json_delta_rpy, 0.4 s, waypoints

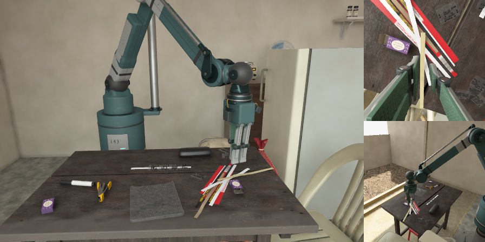R 706 581 87, 0 -1 -100, -93 -37 1, 22. Camera 1593 365 474, -96 2 -27, 2 100 -2

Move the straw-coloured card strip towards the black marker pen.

{"arm": {"position": {"x": -4.5, "y": 28.4, "z": -47.8}, "rotation": {"roll": 0.8, "pitch": 0.1, "yaw": -0.2}}}
